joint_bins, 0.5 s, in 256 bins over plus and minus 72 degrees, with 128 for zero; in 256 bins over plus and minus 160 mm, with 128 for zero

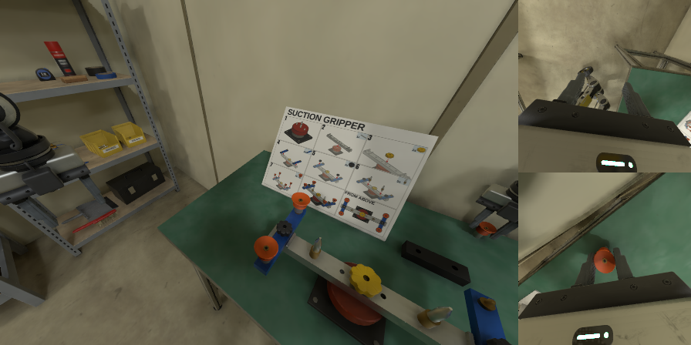R joints 80 59 -91 36 -85 80 -150, 472 -596 32, 0 0 -100, -79 -61 0, 32. L joints 113 90 -101 117 -85 101 -98, 330 411 173, 0 0 -100, 82 -57 0, 68. Torso joints 417. Base. Head 5 38. Camera 126 8 453, 79 7 -61, 9 -100 0

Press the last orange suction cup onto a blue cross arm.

139 150 129 172 122 138 151 65 128 128 128 128 128 128 128 158 128 128 128 128 128 128
